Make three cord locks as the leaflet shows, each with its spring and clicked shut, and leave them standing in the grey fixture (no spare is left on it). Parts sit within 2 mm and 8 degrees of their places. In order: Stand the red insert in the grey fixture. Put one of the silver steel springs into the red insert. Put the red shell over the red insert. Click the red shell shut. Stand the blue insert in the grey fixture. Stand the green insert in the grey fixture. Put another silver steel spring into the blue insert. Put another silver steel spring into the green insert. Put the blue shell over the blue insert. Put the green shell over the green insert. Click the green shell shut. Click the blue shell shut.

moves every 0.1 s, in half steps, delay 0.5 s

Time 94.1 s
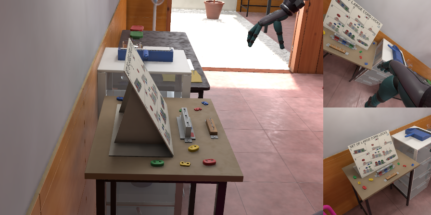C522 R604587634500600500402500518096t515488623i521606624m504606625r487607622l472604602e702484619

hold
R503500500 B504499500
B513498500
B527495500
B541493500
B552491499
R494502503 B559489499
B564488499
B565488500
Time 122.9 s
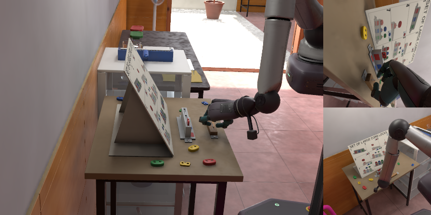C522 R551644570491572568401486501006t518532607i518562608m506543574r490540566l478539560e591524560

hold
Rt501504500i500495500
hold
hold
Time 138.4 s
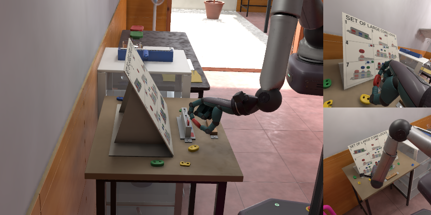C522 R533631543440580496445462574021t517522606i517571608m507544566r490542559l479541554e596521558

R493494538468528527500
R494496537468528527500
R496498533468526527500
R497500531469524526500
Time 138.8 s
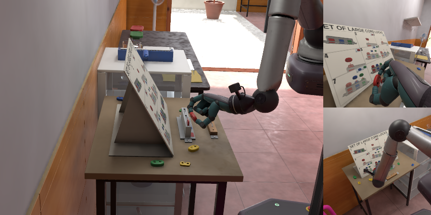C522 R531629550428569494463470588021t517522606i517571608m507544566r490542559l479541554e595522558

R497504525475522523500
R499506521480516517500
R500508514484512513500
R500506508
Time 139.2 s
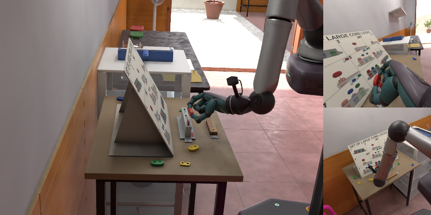C522 R529628556417556494482483597021t517522606i517571608m507544566r490542559l479541554e593524558

R501506504494504506500
hold
R503502503
hold
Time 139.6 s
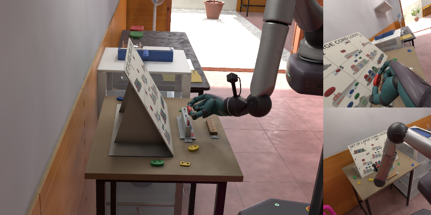C522 R528628560411545497494495600021t517522606i517571608m507544566r490542559l479541554e591526558

hold
hold
R501504501
R500510500
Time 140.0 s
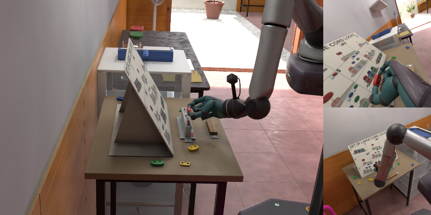C522 R528629561409542498497498600021t517522606i517571608m507544566r490542559l479541554e591528557

R500516500
R501516501
R503516500
R503514500
R503514500
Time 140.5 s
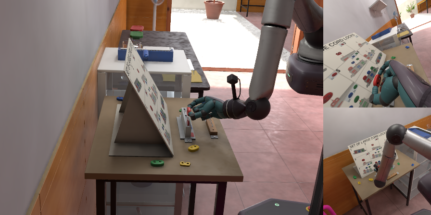C522 R528629561409542498497498600021t517522606i517571608m507544566r490542559l479541554e591528557

R501514501
R503512503
R503510503
R503508503
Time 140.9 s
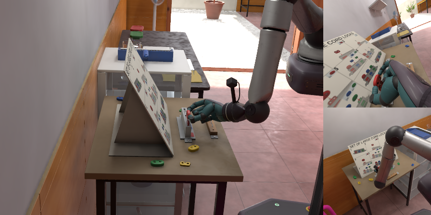C522 R528633561409542498497498600021t517522606i517571608m507544566r490542559l479541554e590531556

hold
hold
hold
hold
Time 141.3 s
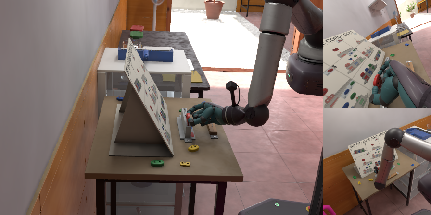C522 R528635560409542498497498600021t517522606i517571608m507544566r490542559l479541554e589533555

hold
hold
Rt499502500m500500501
Rt499501500i500498499
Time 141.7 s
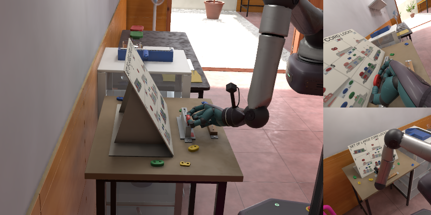C522 R528636561409542498497498600021t517522606i517571608m507544566r490542559l479541554e589534555

Rt500499500i500501500m500500499
Rt500497500i499503500m500500499
Ri500502500
hold
Rt500501500m500500503r500500502l500499502
R501496501t500501500m500500506r500500503l500499504
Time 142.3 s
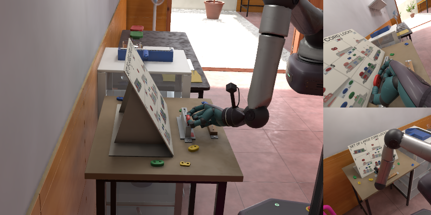C522 R528636561409542498497498600021t516522607i517572608m507544567r490542559l479541554e589534555

R501492501m500500506r500500502l500499504
R501486501m500500505r500500502l500499503
R501480501r500500502l500500502
R501478501l500500501
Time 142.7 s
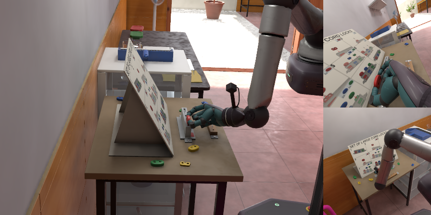C522 R528636561409542498497498600025t516519607i516574608m507544566r490542559l479541554e589534555

R501478501r500500502l501500501e511484500
R503484500r500499501
R503490500r500499501
Rr500499501
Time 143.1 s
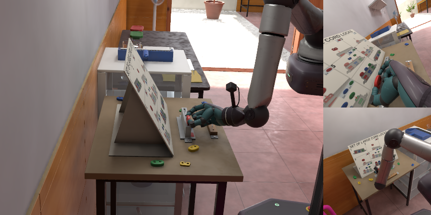C522 R528635561409542498497498600024t517520607i517574608m507544572r490542562l478539558e589533555

hold
Rr500499501
hold
R501496501t501505500i501495500
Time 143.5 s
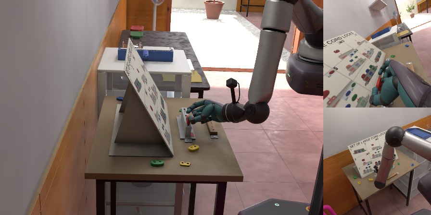C522 R528632560409542498497498600024t516520607i517574608m507544574r490542565l479539559e591530556

R501488501506494497500
R504484501513488493500i500494500
R504482501521482487500t500502500i500495500
R507486501525478483500t500502500
R506490500528474480500
R506494500531472477500t500503500
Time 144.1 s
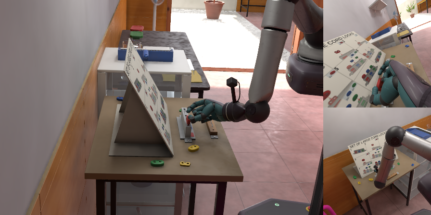C522 R528631560409542498496498600019t517523607i517570608m507544574r490540566l479539559e591530556

R504496501531470477500t500500499i501498499
R504496501532472476500t500501500i500500499
R504498501532472476500t500501499i500498499
R503498500532474476500t500501500i499501500
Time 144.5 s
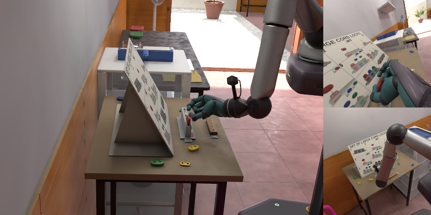C522 R528629560414550493484486598014t517526607i517565608m507544574r490540566l479539559e593526557

R503498500534474474500t500501500
R501500501532474473500
R501500501532474473500
R501500501532476473500
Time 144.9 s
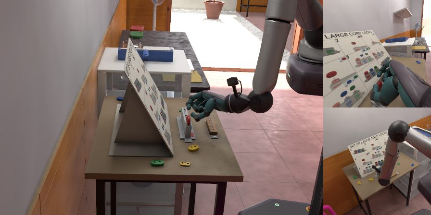C522 R529630560423563490466472590011t517528606i518564607m507544574r490540566l479539559e594523559

R501498501534476472500
R501498501534478472500
R501498501532478470500
R501498501532478470500
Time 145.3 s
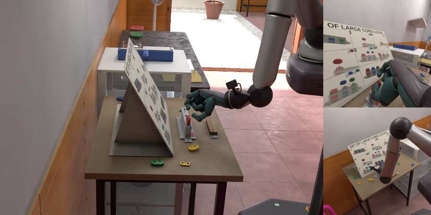C522 R530630560434575493449463577011t517529606i517565607m507544574r490540566l479539559e595519561

R500498500534478472500
R499498501534478472500
R499498501534480472500
R499498501534480472500
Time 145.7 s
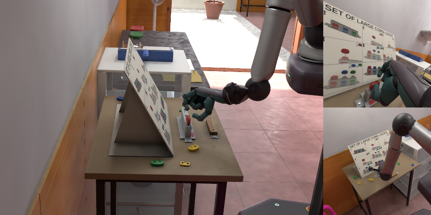C522 R530631560448585501433459562011t517529606i517565607m507544574r490540566l479539559e595515564

R499498501534480472500
R499498501534478472500
R497498503534478472500
R496498501534478472500
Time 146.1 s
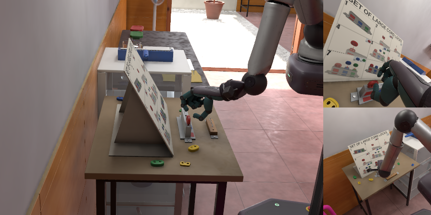C522 R530631561460591510422460548011t517529606i517565607m507544574r490540566l479539559e596513566

R496498501534478472500
R497498500534478472500
R497500503534478472500
R497500503532478473500
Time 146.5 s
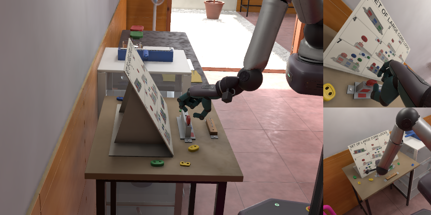C522 R530631561474593526410467529011t517529606i517565607m507544574r490540566l479539559e595511569

R497502503530480476500
R499500501525484480500
R499502501521488484500
R499502501514490489500
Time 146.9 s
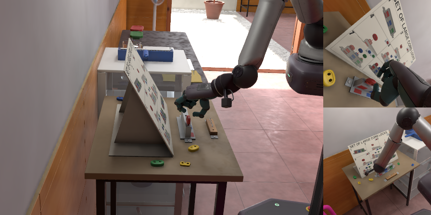C522 R530631562485590542403478512011t517529606i517565607m507544574r490540566l479539559e594511570

hold
R501502501504496496500
Re503502492
hold
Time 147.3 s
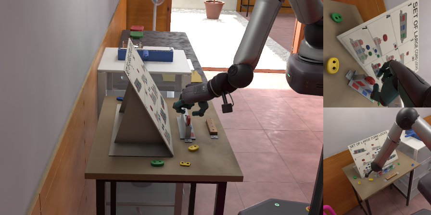C522 R529631562491584554401490499011t517529606i517565607m507544574r490540566l479539559e592513571

hold
hold
R503504503
R503508503
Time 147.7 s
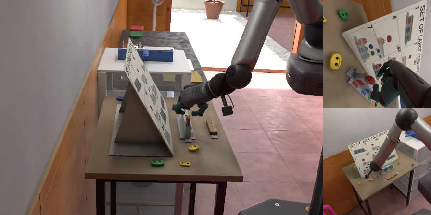C522 R529632563492582557400493496011t517529606i517565607m507544574r490540566l479539559e591513571

R503516503
R501518501
R501518501
R501512501
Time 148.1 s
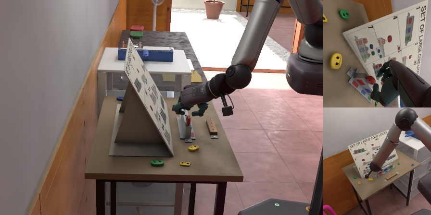C522 R529632563492582557400493496011t517529606i517565607m507544574r490540566l479539559e592513570

R501506501
R501502501
hold
hold
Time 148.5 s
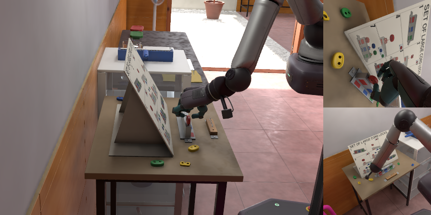C522 R529635563492582557400493496011t517529606i517565607m507544574r490540566l479539559e591515569

hold
R503498500500500503500
Rt500505500i500495500
hold
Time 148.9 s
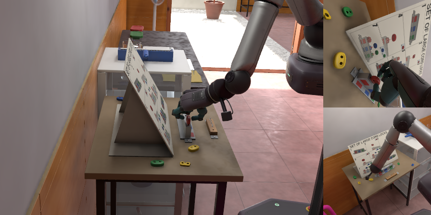C522 R529636563492582557400493496011t517529606i517565607m507544574r490540566l479539559e590516568

hold
Ri500495500
Rt500501500
Rt500502500i500495500
Rt500499500i500499500
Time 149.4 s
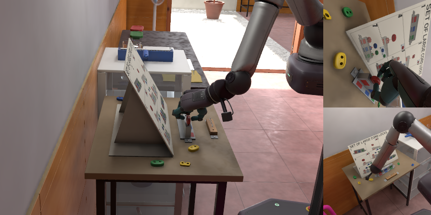C522 R529636563491582557400492496006t517532606i518562608m507544574r490540566l479539559e590516568

Rt501503498i501496498m500500499r500500499l500500499
Rt502507495i502493495m500500497r500500497l500500497
Rt501511494i502490494
Rt501510495m500500497r500500497l501500497
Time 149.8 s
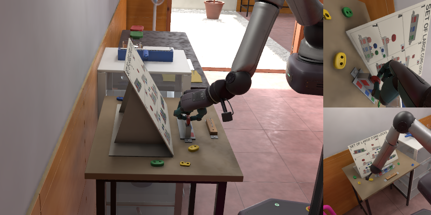C522 R529636563491582557400492496002t517534607i518557608m507544574r490540566l479539559e590516568

R503500503t501511495i502489495m500500497r500500497
R503502503i502489494m500500497r500500497l501501498
R503504503m500500497r500500497l500500498
Rt501511494m500500497r500500497l500500498
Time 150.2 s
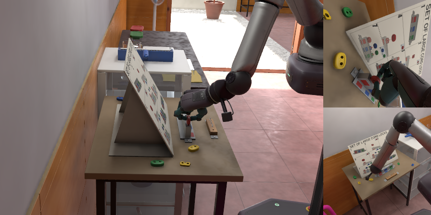C522 R529636563491582557400492496000t518535606i519556607m507544571r490540564l479539557e590516568

R501504501
Rm500500497r500501498l500501498
hold
hold
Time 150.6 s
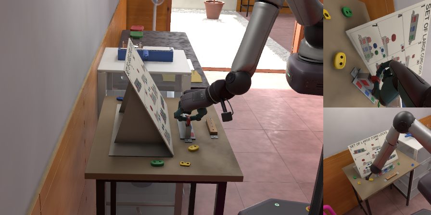C522 R529636563491582557400492496000t517535606i520556608m507544568r490540561l479540555e590516568

R503498503m500501499r499501499l500501499
R503496503
R503494503
R501492501r500502499
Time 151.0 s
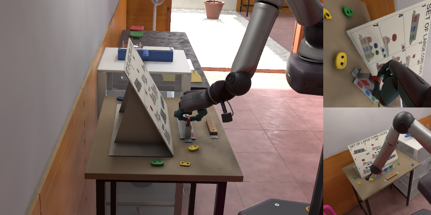C522 R529637563491582557400492496000t517535606i519556608m507544564r490541557l479541552e590517568

R501492501
hold
hold
hold
hold
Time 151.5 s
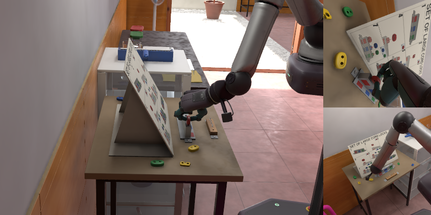C522 R529636563491582557400492496001t517535606i519556608m507545563r490541557l478542551e590516568

R501500501
hold
R503502500t502509496i502491495
Rt501503499i501497499
Rt500499500i500501500
Rt499496501i499503500
R503498503t499494501i499505500
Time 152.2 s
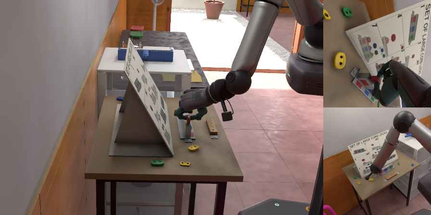C522 R529636563491582557400492496001t517535606i519556608m507545563r490543556l478542551e590516568

Rt500493501i498509500m500499505r500498504l500500503
Rt501497499i499506499m500499506r500499503l500499503
Rt501500499m500500506r500498506l501498506
Rm499500506r500500504
